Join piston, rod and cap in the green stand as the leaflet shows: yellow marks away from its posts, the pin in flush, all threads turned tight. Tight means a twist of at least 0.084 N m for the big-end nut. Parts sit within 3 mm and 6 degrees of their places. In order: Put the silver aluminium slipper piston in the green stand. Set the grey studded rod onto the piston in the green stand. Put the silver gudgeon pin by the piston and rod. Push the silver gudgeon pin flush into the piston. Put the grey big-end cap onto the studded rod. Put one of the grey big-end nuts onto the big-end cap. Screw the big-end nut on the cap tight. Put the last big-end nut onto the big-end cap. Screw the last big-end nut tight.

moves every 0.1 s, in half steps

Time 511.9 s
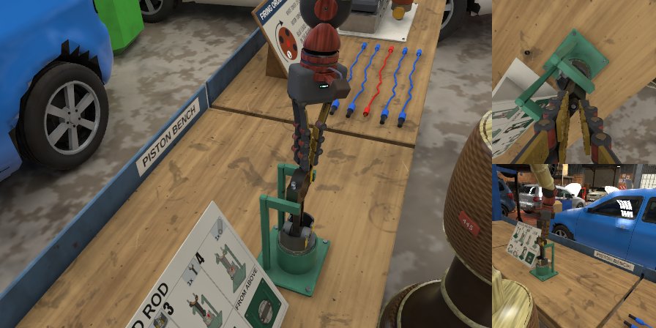C540 R522631412492598482596512524012e611498428

R500500500489606481500
R499500502491604482500
R499500502491604482500
R499498502492606480500
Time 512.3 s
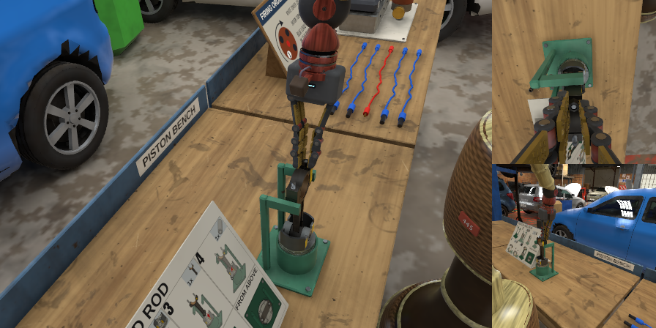C540 R521631412492598482585498448012e610498428

R501498503490604479510
R502498501491590482509
R504498502493572488500
R502498501495540493500
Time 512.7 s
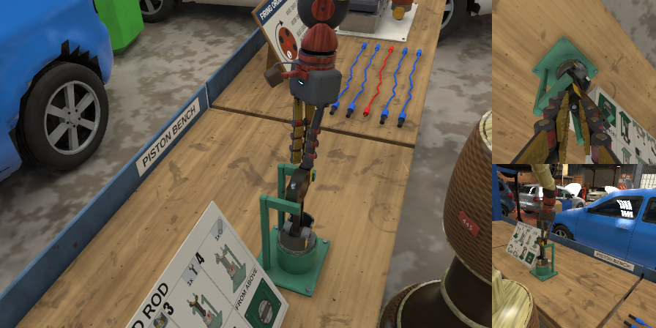C540 R521631413492598482534486407014e610497428

R502498501497514496500
hold
hold
hold
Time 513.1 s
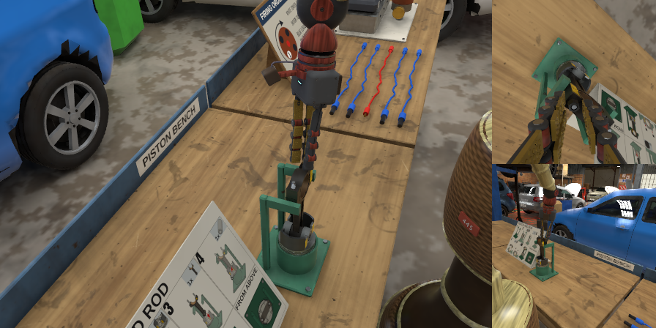C540 R521631413492598482527484405021e609498428

hold
R503494499505454509500
R504494497509408518500
R504494497510392521500
